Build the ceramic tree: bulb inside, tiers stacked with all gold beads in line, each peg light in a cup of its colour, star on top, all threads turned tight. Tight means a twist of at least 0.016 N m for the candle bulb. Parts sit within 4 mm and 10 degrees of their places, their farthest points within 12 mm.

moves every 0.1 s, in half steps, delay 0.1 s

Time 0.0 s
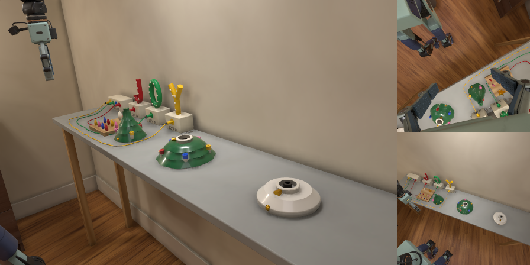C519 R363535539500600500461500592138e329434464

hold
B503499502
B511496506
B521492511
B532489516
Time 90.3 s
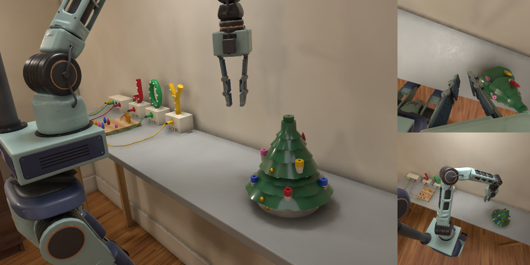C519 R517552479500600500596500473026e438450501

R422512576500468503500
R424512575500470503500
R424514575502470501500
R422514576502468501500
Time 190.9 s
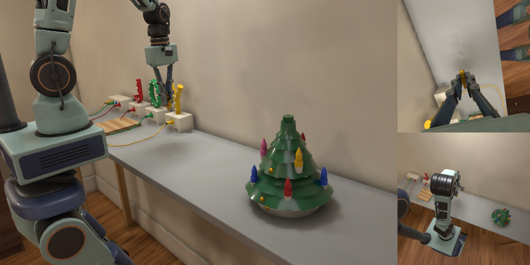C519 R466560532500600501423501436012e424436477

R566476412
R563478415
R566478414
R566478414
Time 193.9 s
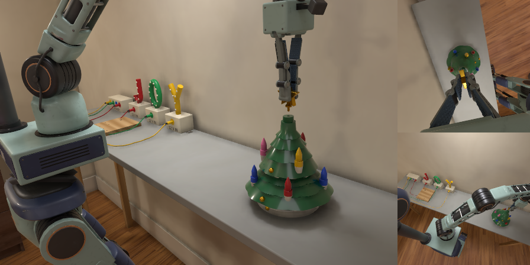C519 R544538428500600500423500436012e459454447

R500506503
R499508502
R499510502
R500510500
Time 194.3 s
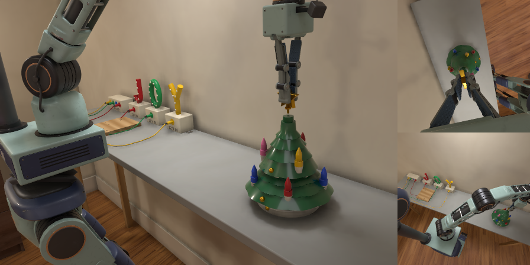C519 R544540429500600500423500436012e459454447

R500510500
R500510500
R500510500
R500510500
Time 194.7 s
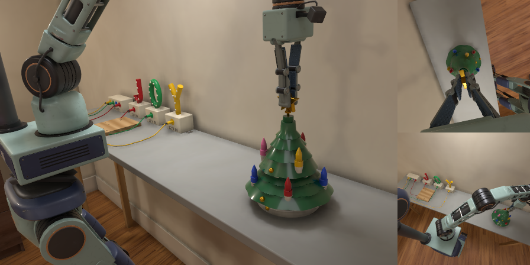C519 R544542429500600500423500436012e460455447

R500510500
R500510500
hold
R500506500
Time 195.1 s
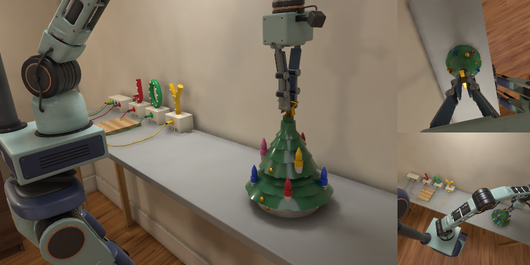C519 R544544429500600500423500436012e460455447

hold
R500500500
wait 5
R500500500500500500520
hold
hold
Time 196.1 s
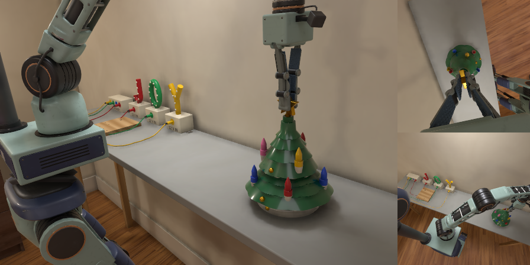C519 R544544429500600500423500436012e460455447

hold
hold
hold
R500488500
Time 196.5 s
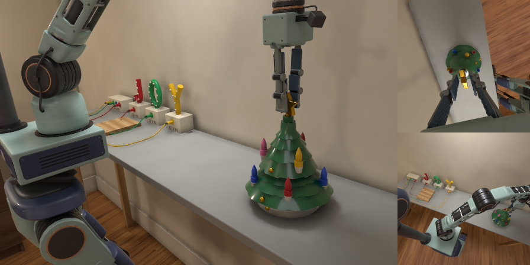C519 R544544429500600500423500436032e460455447

R500474500
R500450500
R499432502
R495422506
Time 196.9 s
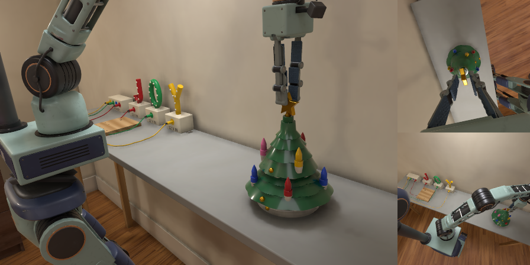C519 R544538429500600500423500436032e459454447

R489424514
R482442522
R479462527
R482478522
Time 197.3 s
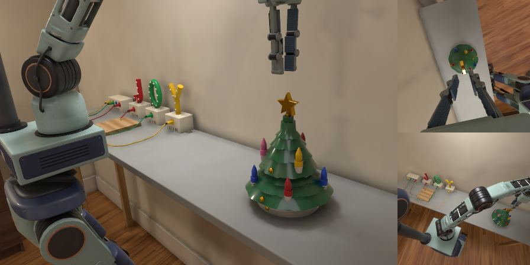C519 R542522431500600500423500436032e455451449

R489488514
R496494505
hold
hold
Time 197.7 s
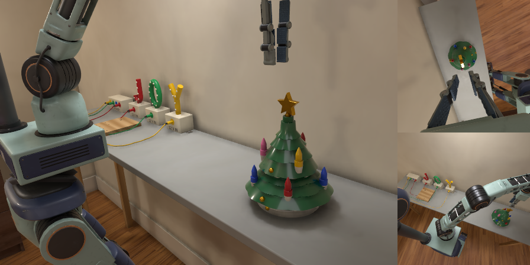C519 R539518435500600499423500436032e452448451

R500502500
hold
hold
hold
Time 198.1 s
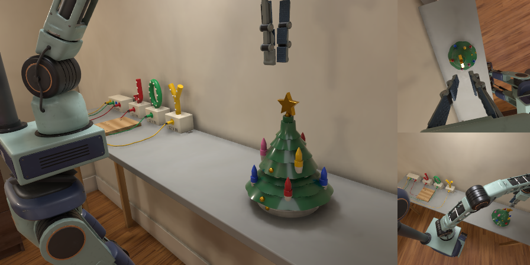C519 R539519435500600500423500436032e452448451

hold
hold
hold
hold
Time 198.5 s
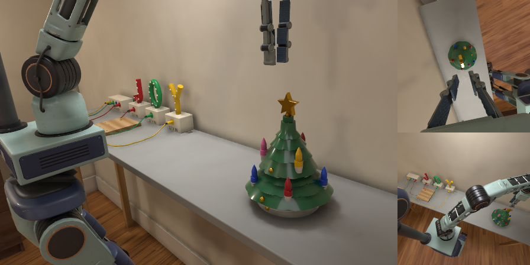C519 R539519435500600500423500436032e452448451

done
